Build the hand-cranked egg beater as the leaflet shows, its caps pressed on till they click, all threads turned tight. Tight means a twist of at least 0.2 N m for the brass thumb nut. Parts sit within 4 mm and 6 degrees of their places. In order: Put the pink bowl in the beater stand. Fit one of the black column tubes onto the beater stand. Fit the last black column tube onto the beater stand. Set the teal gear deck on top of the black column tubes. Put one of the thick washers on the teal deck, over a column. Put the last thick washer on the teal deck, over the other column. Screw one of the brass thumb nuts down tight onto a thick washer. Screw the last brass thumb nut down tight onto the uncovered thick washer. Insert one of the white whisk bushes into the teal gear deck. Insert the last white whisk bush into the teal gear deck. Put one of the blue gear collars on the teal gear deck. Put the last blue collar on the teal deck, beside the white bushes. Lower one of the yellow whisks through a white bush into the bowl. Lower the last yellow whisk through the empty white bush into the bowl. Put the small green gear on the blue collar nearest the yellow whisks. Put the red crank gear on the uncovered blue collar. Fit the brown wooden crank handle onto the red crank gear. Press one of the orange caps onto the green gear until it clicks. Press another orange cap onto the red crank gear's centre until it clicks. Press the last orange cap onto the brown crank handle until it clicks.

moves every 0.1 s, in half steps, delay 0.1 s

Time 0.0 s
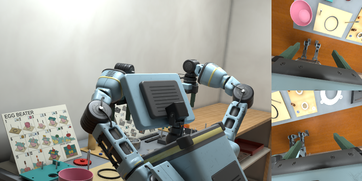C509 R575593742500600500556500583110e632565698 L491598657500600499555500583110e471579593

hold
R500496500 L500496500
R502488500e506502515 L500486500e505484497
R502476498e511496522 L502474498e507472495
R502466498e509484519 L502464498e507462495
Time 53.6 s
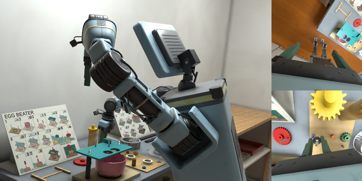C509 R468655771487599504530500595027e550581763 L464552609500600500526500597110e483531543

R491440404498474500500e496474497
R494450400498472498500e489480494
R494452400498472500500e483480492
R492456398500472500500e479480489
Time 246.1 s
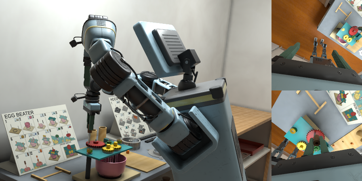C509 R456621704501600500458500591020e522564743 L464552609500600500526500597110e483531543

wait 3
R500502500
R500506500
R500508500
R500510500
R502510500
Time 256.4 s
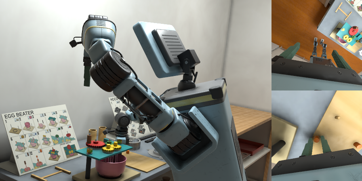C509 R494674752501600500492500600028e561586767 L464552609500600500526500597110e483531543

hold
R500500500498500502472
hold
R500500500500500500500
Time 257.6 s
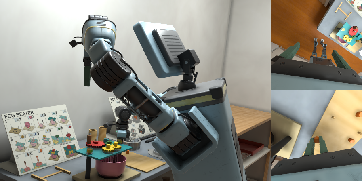C509 R493656750500600500490500600017e565581767 L464552609500600500526500597110e483531543

R489408466500492500500e494470497
R487418450500488498500
R481420437500486500500
R480436427500484500500
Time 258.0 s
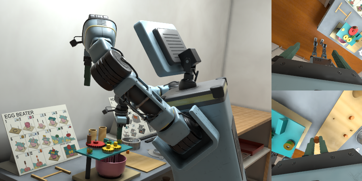C509 R490638738500600500481500598017e562575766 L464552609500600500526500597110e483530543

R477442420500482500500
R476454412498480498500e444470480
R475464408498478500500e435472473
R476476412500478500500e437478471
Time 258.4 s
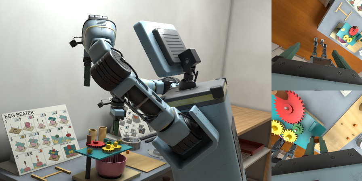C509 R485629721501600500468500595017e549569762 L464553609500600500526500597110e483531543

R477486422500482500500e442482470
R483502445500488500500
R492514469498494500500
R498514488
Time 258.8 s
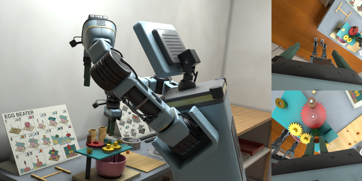C509 R481629709501600500459500591017e540567757 L464552609500600500526500597110e483531543

R498508498500498502500
hold
R500502500500500500500
hold
hold
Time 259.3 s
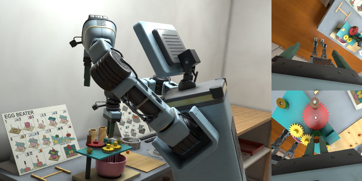C509 R481630708501600500458500591017e540568757 L464552609500600500526500597110e483531543

hold
R500504500
R500508500
R500510500
R500508500
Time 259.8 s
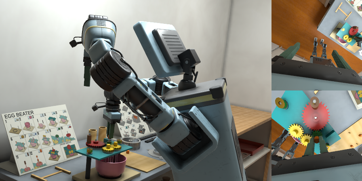C509 R481631708501600500458500591017e539569757 L464552609500600500526500597110e483531543

R500508500
R500510500
R500510500
R500510500
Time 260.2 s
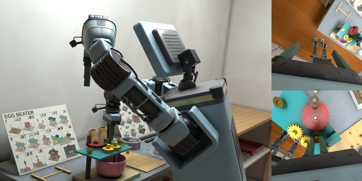C509 R481633708501600500458500591017e539569757 L464552609500600500526500597110e483531543

R500510500
R500510500
R500512500
R500514500
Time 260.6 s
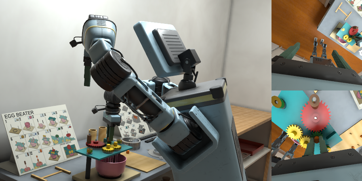C509 R481634708500600500458500591017e539570757 L464552609500600500526500597110e483531543

hold
hold
R500506500
R500498500
R500496500
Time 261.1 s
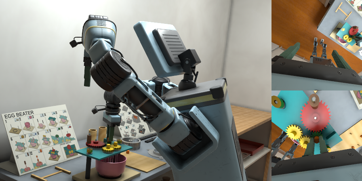C509 R481634709500600500458500591017e539570757 L464553609500600500526500597110e483531543

hold
hold
hold
R500500500
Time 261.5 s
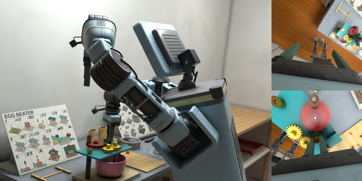C509 R481634709500600500458500591017e539570757 L464552609500600500526500597110e483531543

hold
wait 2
R500500500500500500510
R500500500500500500508
hold
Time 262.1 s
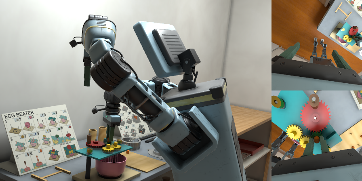C509 R481634709500600500458500591025e539570757 L464552609500600500526500597110e483531543

hold
R500498500
R500478500
R502454502500502500503
R508460527500510500500
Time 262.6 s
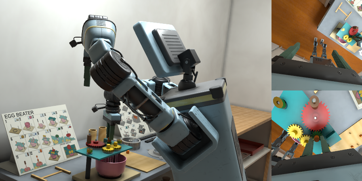C509 R481629709500600500459500591028e540568757 L464552609500600500526500597110e483531543

R516484559500522500500
R523508582500530500500
R527524593500534498500e563518529
R529534595500536498500e567520528
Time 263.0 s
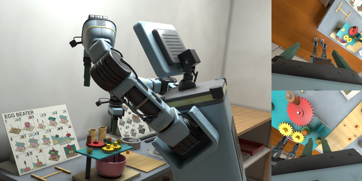C509 R486630725501600499478501598028e552571763 L464552609500600500526500597110e483531543

R527536595500538500500e565520523
R529538595500536500500e562520519
R527538595500536500500e557520514
R527542595502536500500e551522511
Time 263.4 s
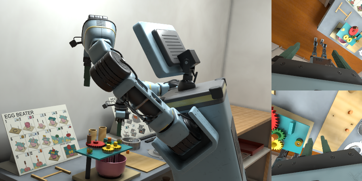C509 R493638746501600499507501600028e566575767 L464552609500600500526500597110e483531543

R527544593502536500500e543518508
R527546593500534500500e538518505
R525542592500534500500
R526548590502534500500
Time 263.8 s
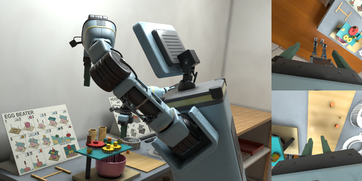C509 R500649769501600499536501593028e574579768 L464552609500600500526500597110e483530543

R526552588502534500500
R523550580500530500500
R521552570500526500500
R514546546502518500500
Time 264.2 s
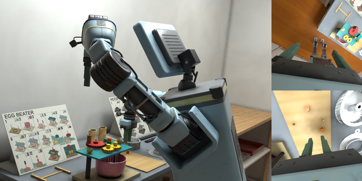C509 R504659784500600499554501584028e576582769 L464552609500600500526500597110e483531543

R507538523502510500500
R501524508
R500512502
R500504500
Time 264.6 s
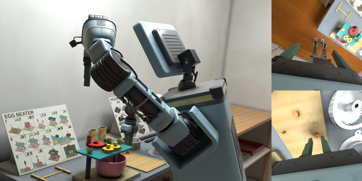C509 R505665787500600499558500581028e575584768 L464552609500600500526500597110e483531543

hold
hold
R500516500
R502534500e490500499
R502538500
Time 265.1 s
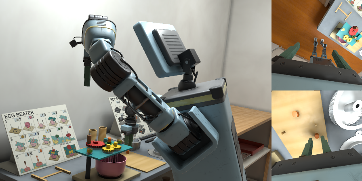C509 R506668787500600499558500581028e574584768 L464552609500600500526500597110e483531543

R498528500
R500520500
R500510500
R500506500
